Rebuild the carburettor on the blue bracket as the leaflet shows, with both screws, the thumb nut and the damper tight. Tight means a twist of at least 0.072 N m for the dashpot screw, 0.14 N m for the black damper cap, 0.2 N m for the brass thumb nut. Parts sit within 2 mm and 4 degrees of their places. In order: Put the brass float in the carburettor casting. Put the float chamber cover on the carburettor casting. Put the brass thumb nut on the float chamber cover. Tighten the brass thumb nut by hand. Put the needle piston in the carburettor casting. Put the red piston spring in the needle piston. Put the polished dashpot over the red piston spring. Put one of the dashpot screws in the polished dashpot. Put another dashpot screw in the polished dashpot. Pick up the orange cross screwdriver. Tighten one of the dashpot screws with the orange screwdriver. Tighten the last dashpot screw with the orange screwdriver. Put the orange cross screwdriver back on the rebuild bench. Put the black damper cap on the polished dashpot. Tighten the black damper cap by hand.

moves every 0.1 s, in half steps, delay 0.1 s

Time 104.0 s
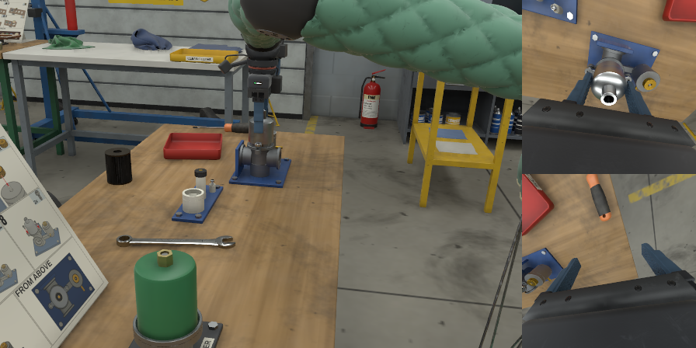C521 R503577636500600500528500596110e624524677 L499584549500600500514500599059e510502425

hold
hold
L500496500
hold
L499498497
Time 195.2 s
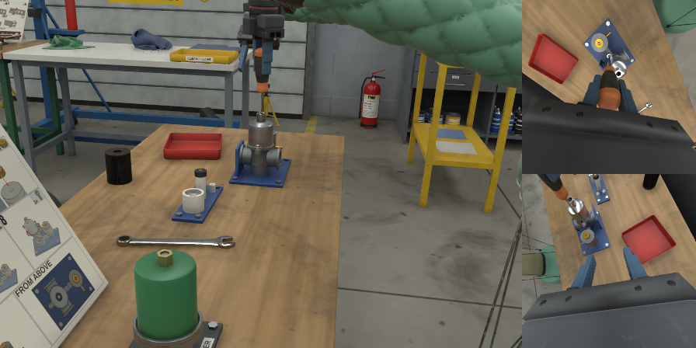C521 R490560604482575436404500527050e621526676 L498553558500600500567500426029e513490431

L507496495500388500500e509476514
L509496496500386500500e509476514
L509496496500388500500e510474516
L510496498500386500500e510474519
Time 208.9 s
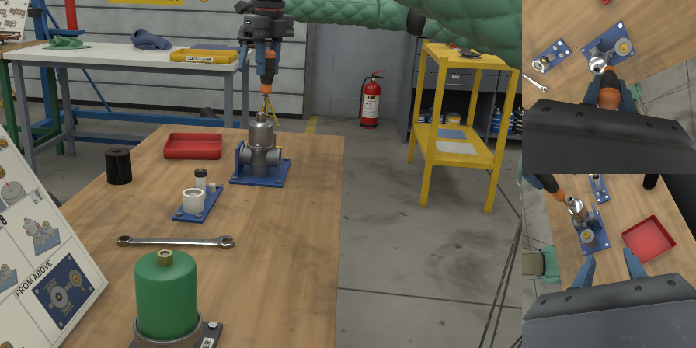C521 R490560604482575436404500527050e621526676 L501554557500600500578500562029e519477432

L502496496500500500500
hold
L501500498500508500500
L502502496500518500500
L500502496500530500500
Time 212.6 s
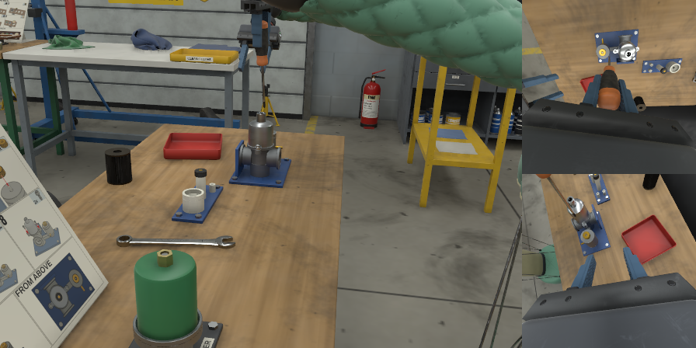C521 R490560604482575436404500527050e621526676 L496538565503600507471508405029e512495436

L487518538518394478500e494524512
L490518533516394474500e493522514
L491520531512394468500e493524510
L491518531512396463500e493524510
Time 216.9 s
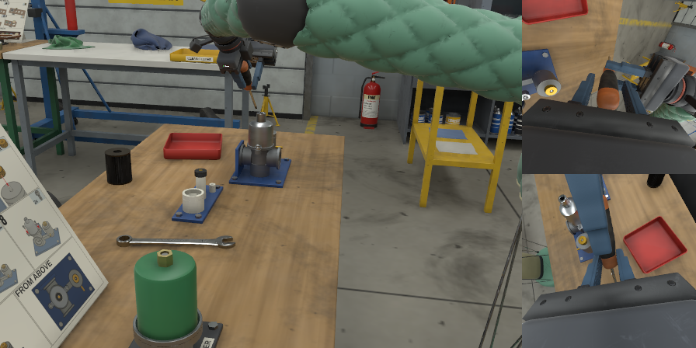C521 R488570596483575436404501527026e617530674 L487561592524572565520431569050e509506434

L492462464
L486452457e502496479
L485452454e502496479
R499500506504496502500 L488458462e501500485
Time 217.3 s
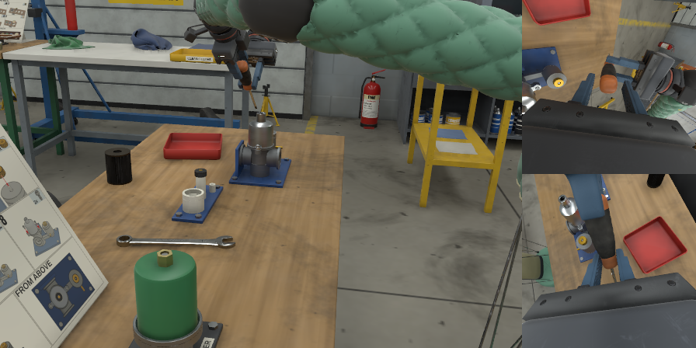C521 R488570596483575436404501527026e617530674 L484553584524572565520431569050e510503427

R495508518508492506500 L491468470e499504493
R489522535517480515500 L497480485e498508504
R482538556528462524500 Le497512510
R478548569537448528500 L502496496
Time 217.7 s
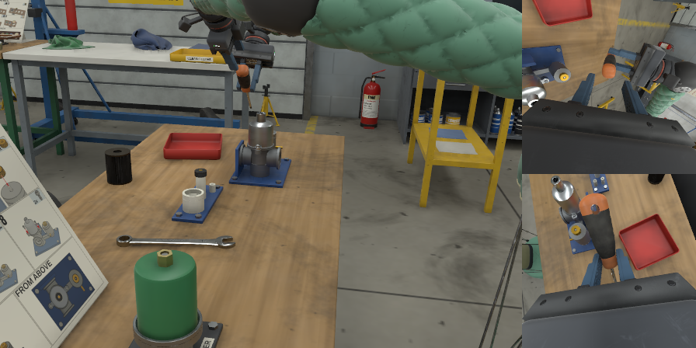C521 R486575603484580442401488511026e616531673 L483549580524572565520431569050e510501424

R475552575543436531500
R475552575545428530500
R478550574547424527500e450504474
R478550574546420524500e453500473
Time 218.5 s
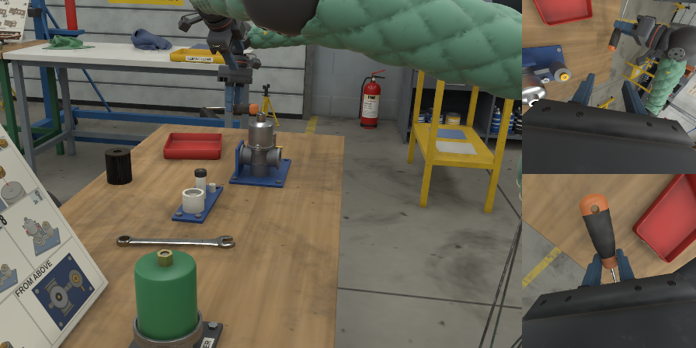C521 R475599635496599488458487410026e602532666 L483549580525572565520431569050e510501424

R488562550527442500500
R492552528518464500500
R497540510
R501520503504496500500
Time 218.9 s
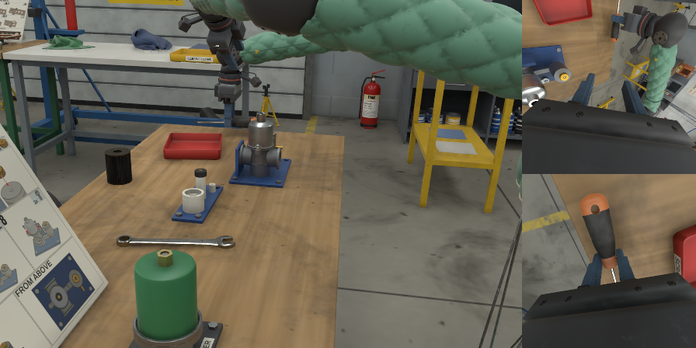C521 R473610642498600500485499401026e599535664 L483549580525572565520431569050e510501424

R503506499
R502498496500500500500
hold
hold
R501496498
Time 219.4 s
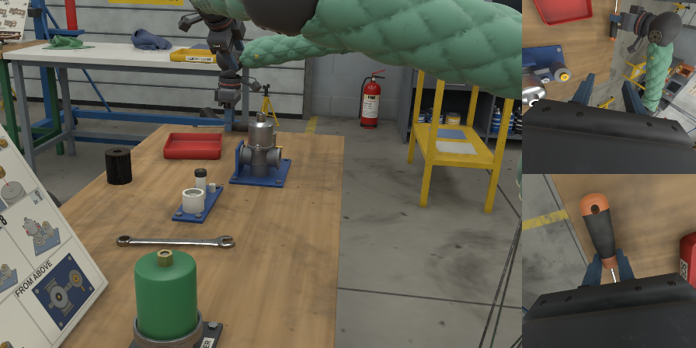C521 R473613643498600500486500401026e598536663 L483549580525572565520431569050e510501424

R501498498
R501502498
R501504498
R501502498
hold
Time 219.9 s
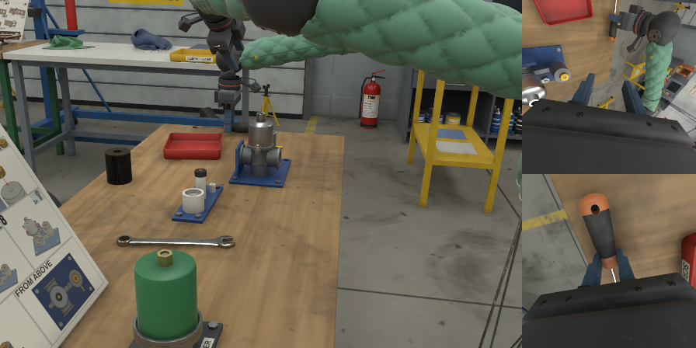C521 R473614643498600500486500401026e598537663 L483549580525572565520431569050e510501424

R502496496
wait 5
R501496498500500500524 L502496496500500500497
hold
hold
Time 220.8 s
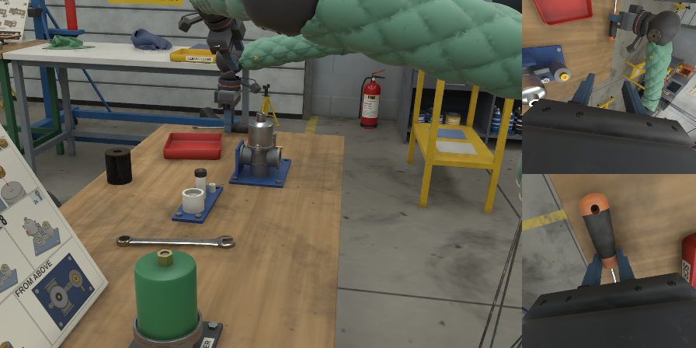C521 R473614643498600500486500401045e598537663 L483549580525572565520431569047e510501424

hold
R502492496 L501500494
R502480496 L498506481496498498500
R501464498 L495514461490494497500
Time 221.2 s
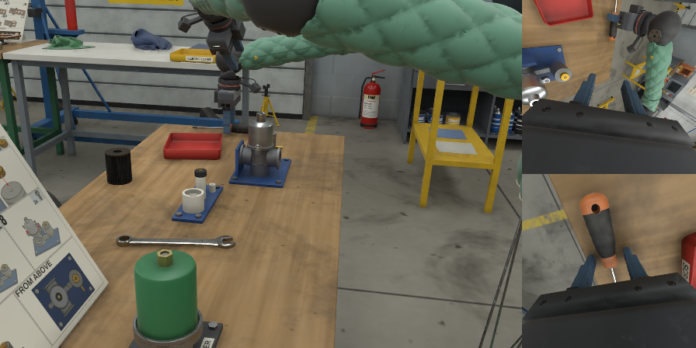C521 R473613643498600500486500401050e598536663 L482550579525573564519431570047e510501423

R501450498 L490526436484488496500e504490484
R505444498500490500500 L485538416476482494500
R511448497500470500500 L481546398465474493500
R515452497503448499500 L476556384459468492500e515462479
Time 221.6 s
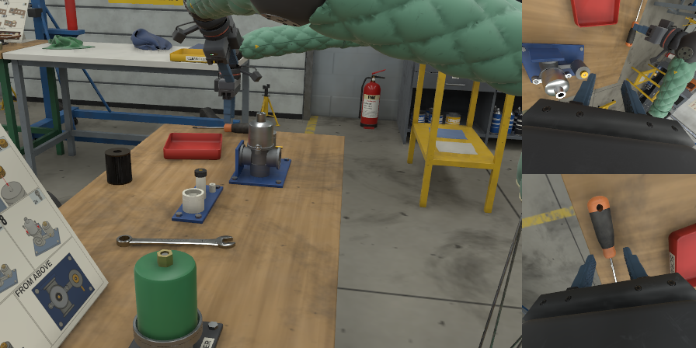C521 R473603643498600500495500400050e600533664 L479558562520582554506444583047e513495415

R521454495503430499500 L476558384455464495500e519452490
R526452493501418498500 L476560382454460497500e519452498
R528454494501412498500 L476560382454458498500e517456506
R527456491501410498500 L477562380454456501500e510476503
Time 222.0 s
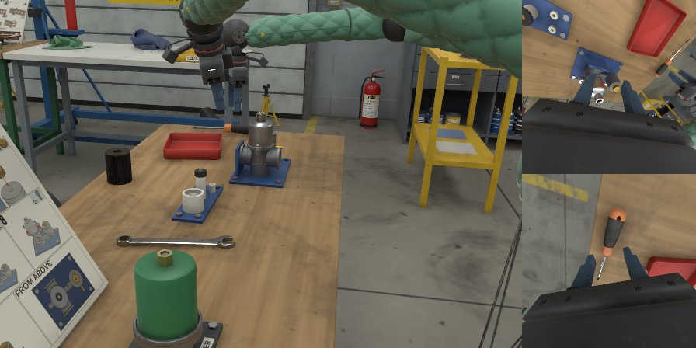C521 R478594642498600501550501413050e604529667 L474571538511595530479473594047e519483410

R526458493501410498500 L477564383457458505500e497510494
R527460491501410498500 L478566390462462508500e488536485
R527460491501412498500 L481564407471470508500e481558481
R529460492501410498500 L486556427478476507500e481554488
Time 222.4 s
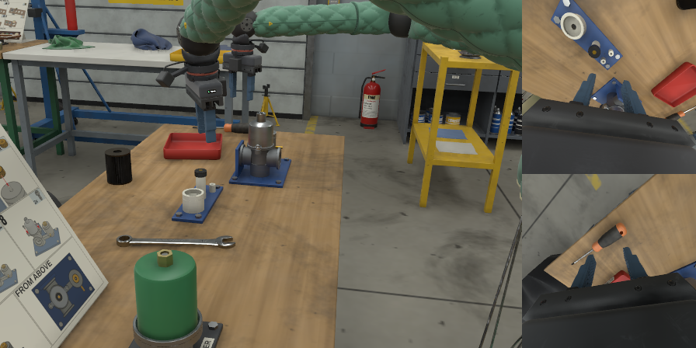C521 R483586640499600501592501462050e608526669 L469585516502600506454496589047e519486403

R531458491499412497500 L493542458487486504500e486534506
R536458492499414497500 L498526479492492503500
R537464494500426500500 L502510492
R532472494500442500500
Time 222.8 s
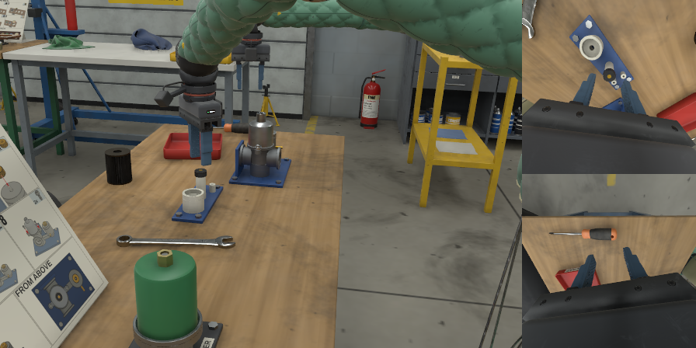C521 R489579639500600500599500515050e612525671 L468591510500600500448500586047e518489403

R522484491501458498500
R513496493501476498500
R507500495
R504498497500498500500
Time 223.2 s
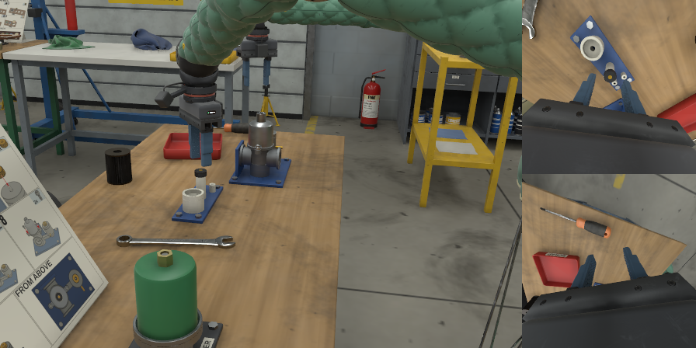C521 R493577639500600500591500541050e616524673 L468592510500600500448500586047e518489402

hold
hold
L501508498
L501518498
L500528500e481544510
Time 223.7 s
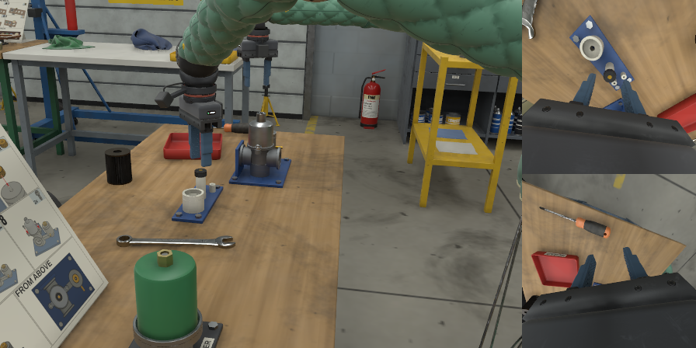C521 R494577639500600500591500541050e616525673 L468593510500600500448500586047e517490403

L500528500e478556507
L501524498e483550502
L502518496e487532511
hold
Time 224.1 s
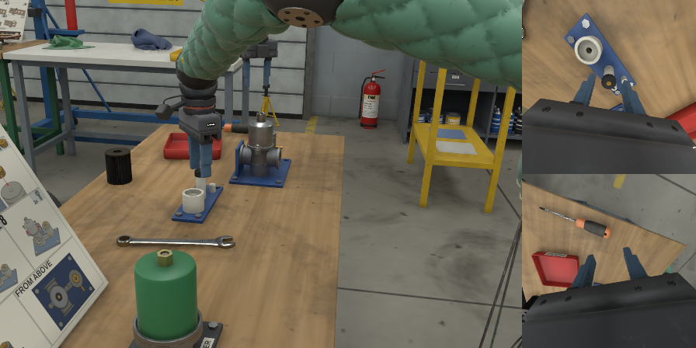C521 R493577638500600500591500541050e616524673 L468599510500600500448501586047e515497402

L503500499
hold
hold
L501498498500500500460
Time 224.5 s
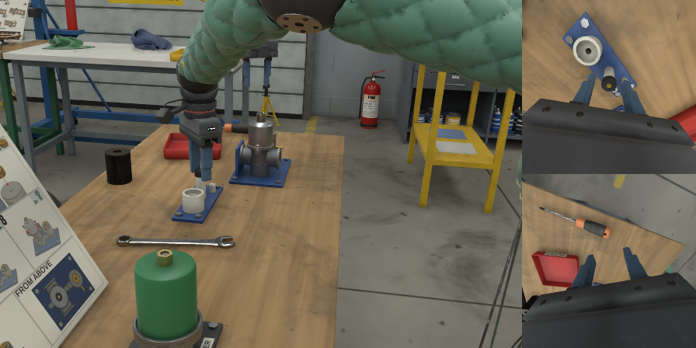C521 R493577639500600500591500541050e616524673 L468600511500600500448500586047e515497402

L501498498500500500460
L501496498500500500460
L502496496500500500474
hold
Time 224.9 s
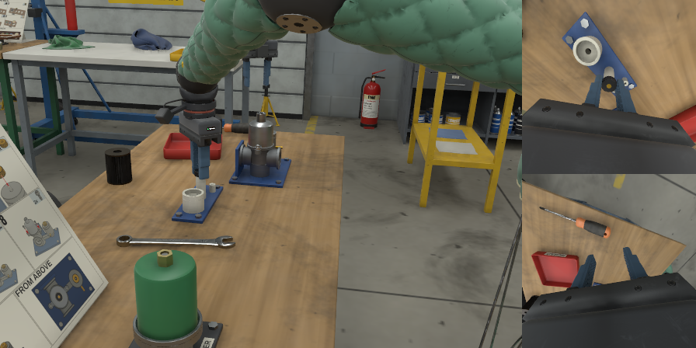C521 R493577639500600500591500541050e616524673 L468600510500600499448501586024e515497402

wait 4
L501480498
L501462498
L503434499
L504420500e507476504
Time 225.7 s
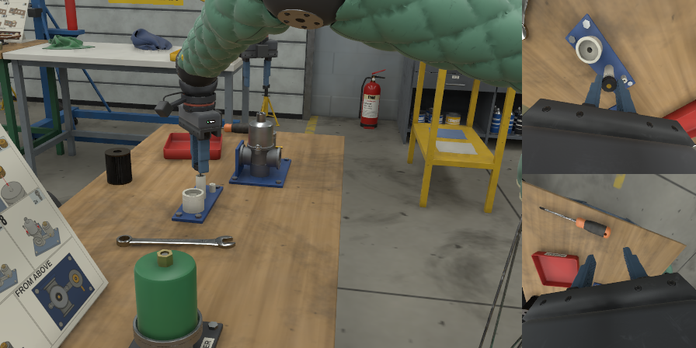C521 R493577639500600500591500541050e616524673 L468593511500600500448501586024e516495401

L510414507500496500500e507468513
L520422522500488500500e505468525
L539422547500478500500e503464542
L557424568500470500500e503460560
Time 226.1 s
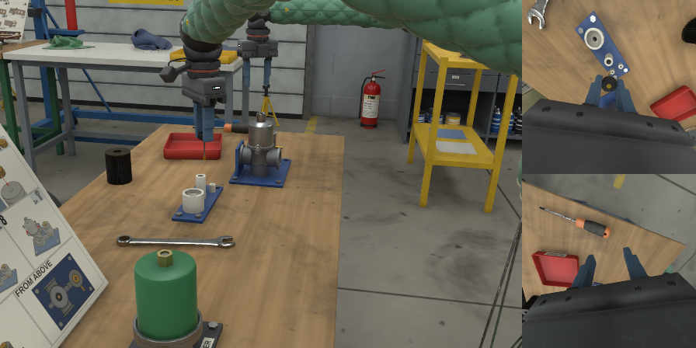C521 R494577639500600500591500541050e616524673 L472576516500600500441500581024e519486403

L570426583500464500500e503454576
L574432588500462500500e505456581
L575438590500462500500e506460584
R502496496 L576448589500464500500e506464589
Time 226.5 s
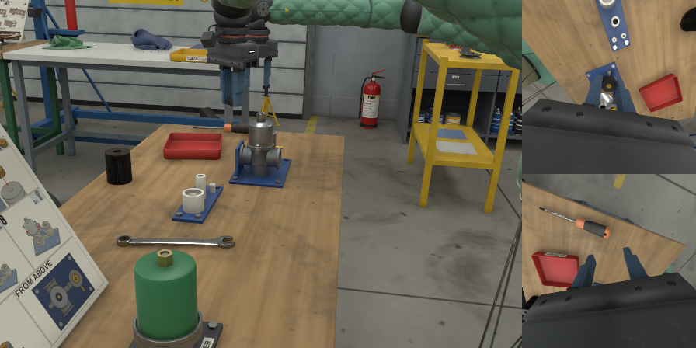C521 R493577639500600500591500541050e616525673 L487562535500600499422501562024e522473417

L566468577500472500500e503476581
L552486561500480500500e499492567
L533504537501488498500e495506549
L517514515503494499500
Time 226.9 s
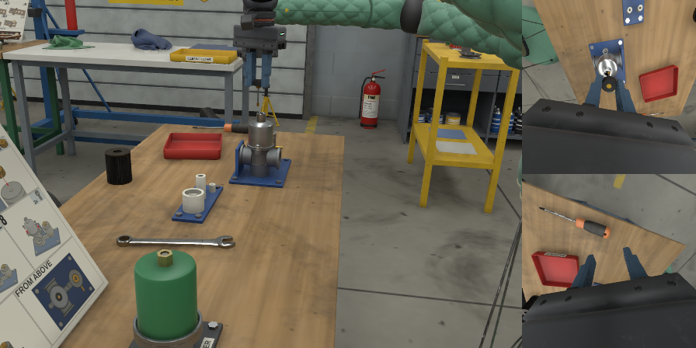C521 R493577639500600500591500541050e616524673 L498559548500600499413501549024e524468429

L505514503
L504504497
hold
hold
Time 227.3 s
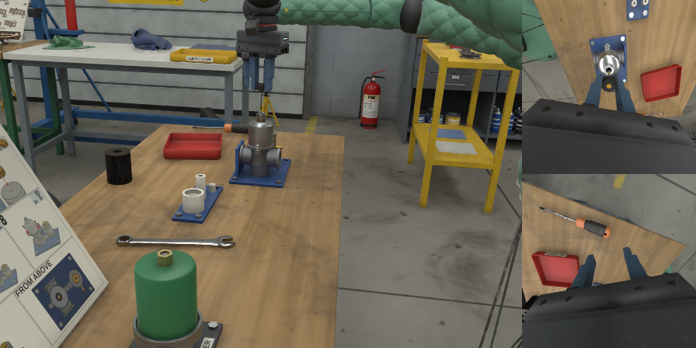C521 R493577638500600500591500541050e616524673 L499561549501600500412501548024e523469430

hold
L501500498
L501504498
L501506498
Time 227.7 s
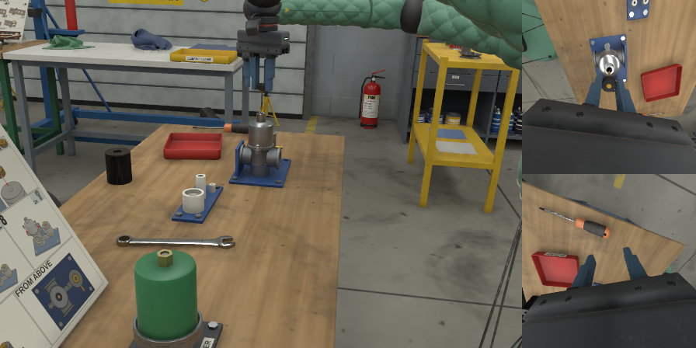C521 R494577639500600500591500541050e616524673 L499562549501600500412501548024e523469430

L502508496
L502508496
L502510496
L501508498
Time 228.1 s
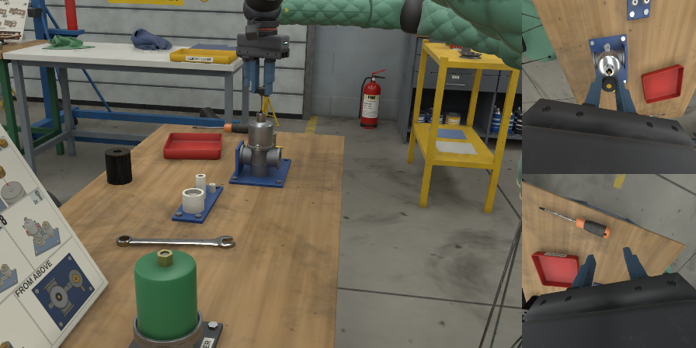C521 R494577639500600500591500541050e616524673 L499564549501600500412501548024e523470430

L501508498
L502508496
L502508496
L502508496
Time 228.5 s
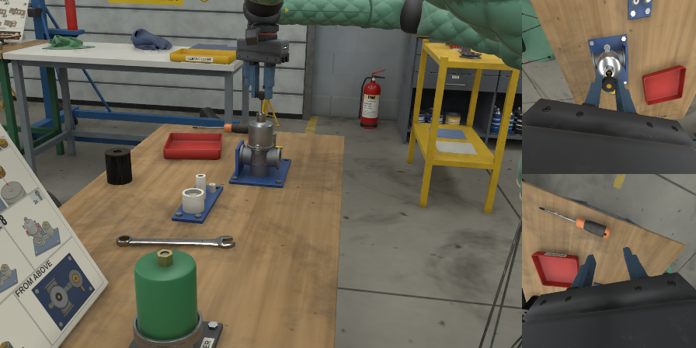C521 R493577639500600500591500541050e616524673 L499566549501600500412501548024e522471430

L501508498
L501510498
L501508498
L502508496
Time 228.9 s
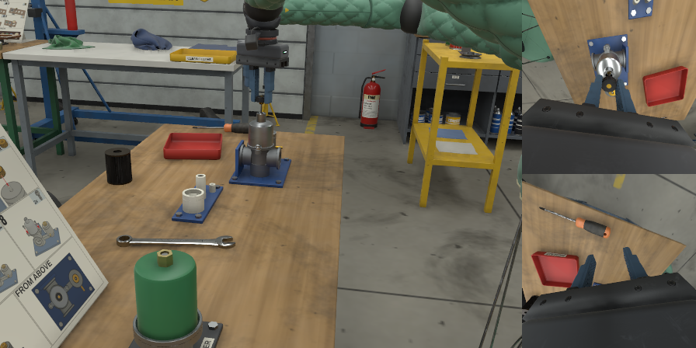C521 R493577639500600500591500541050e616524673 L499569549501600500412501548024e521472431

L502508496
L502510496
L503510499
L503508499
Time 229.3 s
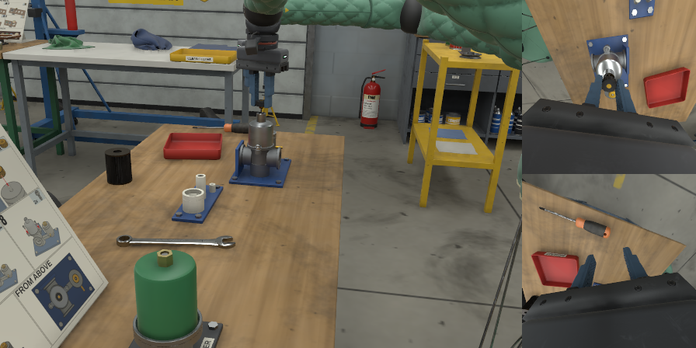C521 R493577639500600500591500541050e616524673 L499571549501600500412501548024e521474431

L501508498e493512519
L502508496
L502506496
L502504496
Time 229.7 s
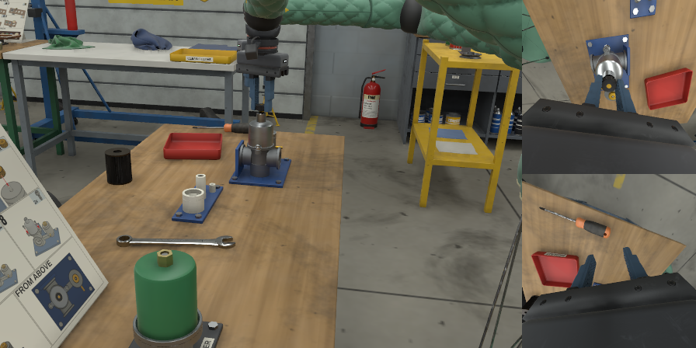C521 R494577639500600500591500541050e616524673 L499574549500600499412501548025e521474432

hold
L501498498
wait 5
L501498498500524500500
L501498498500554500500
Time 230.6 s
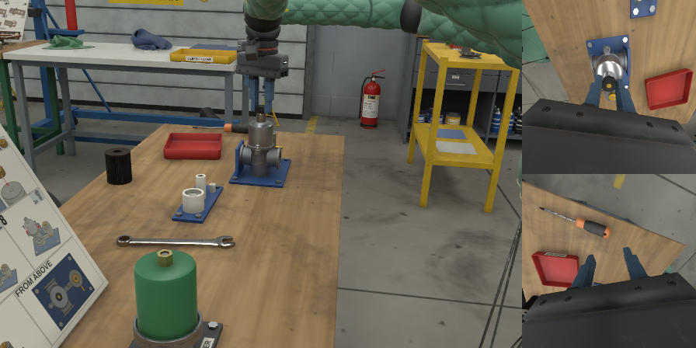C521 R494577639500600500591500541050e616524673 L499574549500600500413501549024e520475432

L501498498502582501500e479544498
L501498498500602500500
L502498496500612500500e478552500
L502498496500614500500
